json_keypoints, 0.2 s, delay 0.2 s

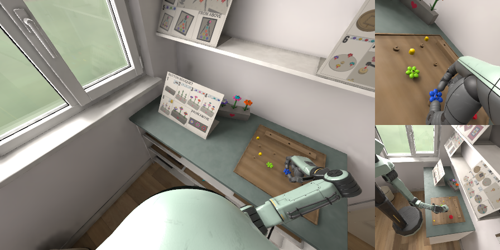R 377 -527 850, 1 0 -100, 98 -21 1, 13, tips 23 33 129, 23 78 131, 8 52 80, -13 50 71. Base. Camera 107 -1 1559, 64 0 -77, 0 -100 0
{"arm": {"points": [376.7, -526.3, 969.7, 361.3, -523.1, 849.6, 393.6, -530.0, 849.8], "thumb": [22.9, 32.8, 129.1], "index": [23.4, 77.6, 130.9], "middle": [8.3, 52.3, 79.6], "ring": [-13.3, 49.5, 71.2]}, "base": [0.0, 0.0, 0.000]}

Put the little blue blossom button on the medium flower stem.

{"arm": {"points": [448.3, -505.7, 994.6, 442.6, -503.8, 874.4, 462.1, -508.1, 875.0], "thumb": [22.8, 37.6, 126.7], "index": [24.4, 71.6, 128.3], "middle": [8.3, 53.4, 76.0], "ring": [-13.3, 50.6, 67.8]}}
